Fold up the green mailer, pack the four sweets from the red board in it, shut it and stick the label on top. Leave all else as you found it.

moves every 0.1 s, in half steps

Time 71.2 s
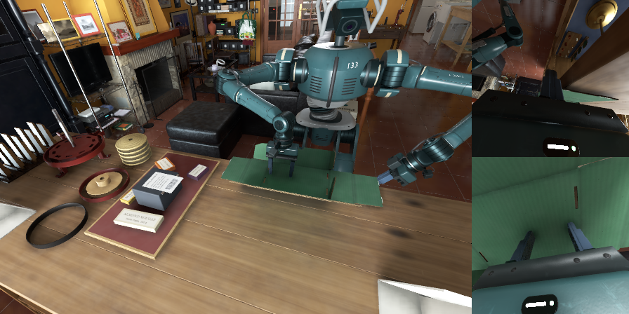C536 R532649420497600493405500531066e486575478 L617655407443580519468500405000e708580430

L488454501504502515500
L482434501507500523500
L474428500510500526500
L462434497510500526500
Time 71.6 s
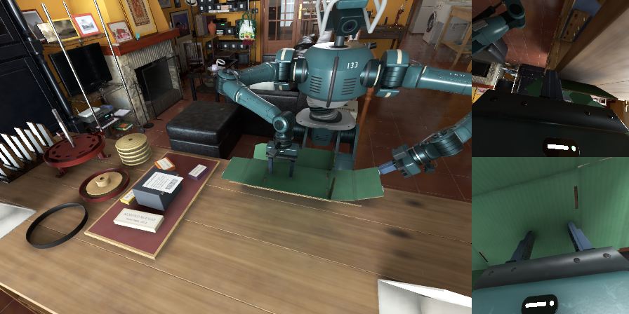C536 R532649420497600493405500531066e486575478 L614643407432570523467500406000e711580433

L447444492509500524500
Re500512500 L432462490e468492468
L420478489501500503500e452482455
L419494491497500492500
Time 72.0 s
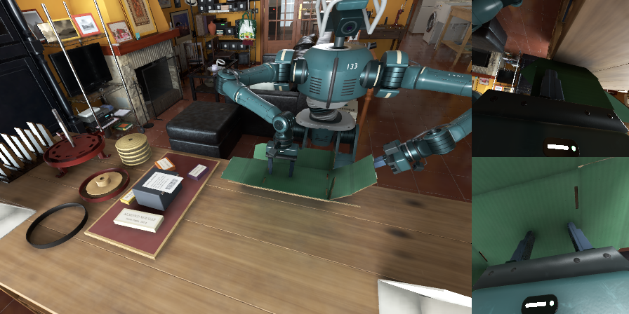C536 R532649420497600493405500532066e486575478 L599634406426563526467500406000e704579427

L422504494496500485500
L425508498494500480500
L428510499493498477500
L434510502492498479500
